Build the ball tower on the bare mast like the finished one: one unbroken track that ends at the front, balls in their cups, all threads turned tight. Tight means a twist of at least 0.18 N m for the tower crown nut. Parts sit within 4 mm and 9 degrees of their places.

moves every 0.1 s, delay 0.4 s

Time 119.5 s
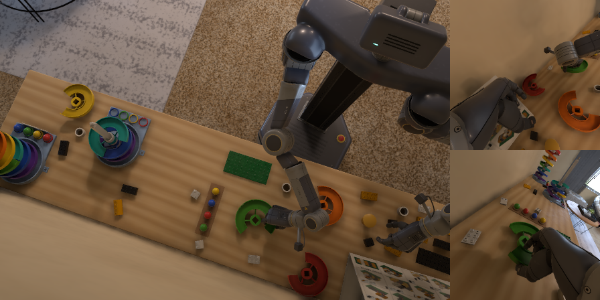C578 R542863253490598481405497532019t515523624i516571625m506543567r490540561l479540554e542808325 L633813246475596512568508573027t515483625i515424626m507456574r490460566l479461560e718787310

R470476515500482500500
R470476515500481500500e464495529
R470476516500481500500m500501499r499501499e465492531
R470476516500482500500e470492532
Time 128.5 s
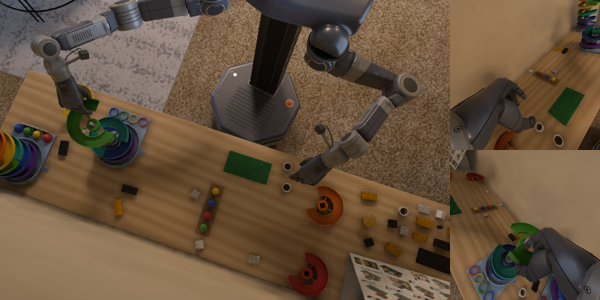C578 R379796352517599499515497401020t517523624i516571625m506545563r490543556l478542551e413778428 L560813299475596512568508573027t515483625i515424626m507456574r490460566l479461560e646787363

R499514500
R500527500
R501536501
R501541501e502522506
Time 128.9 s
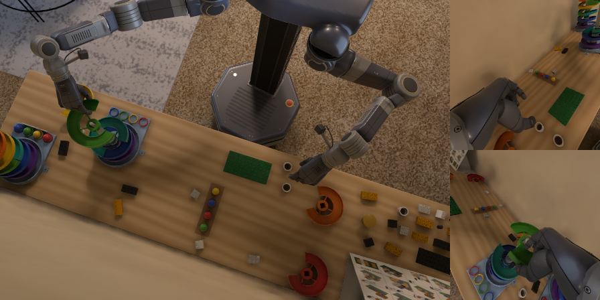C578 R379796352517598499515496401020t517523624i516571625m506545563r490543556l478542551e413778428 L560813299475596512568508573027t515483625i515424626m507456574r490460566l479461560e646787363

R501543501
R501542501
R501537501
R501531501
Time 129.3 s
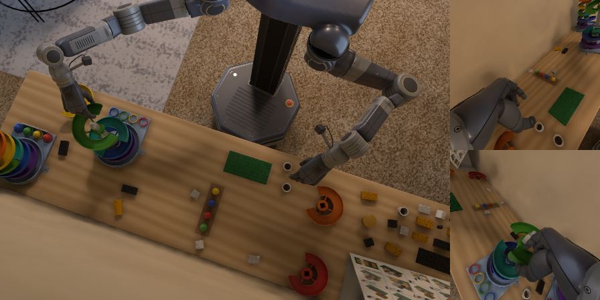C578 R379809352519598499516496401020t517523624i516571625m506545563r490543556l478542551e413784428 L560813299475596512568508573027t515483625i515424626m507456574r490460566l479461560e646787363

R501523501
R501515501
R501507501
hold
